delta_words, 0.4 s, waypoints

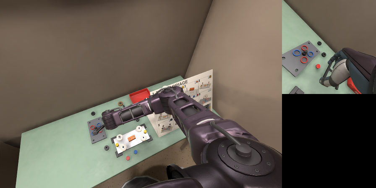R -181 652 318, 1 100 0, -50 1 87, 27, tips 12 12 105, 13 67 105, 6 36 62, -8 34 55, -18 33 50. Base. Camera 759, 0 78 62, 100 0 0

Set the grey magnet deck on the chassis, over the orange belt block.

R left 88 down 30 away 2 cw 3 close 1t500499500i500500500m500500500l500500500 B500500500
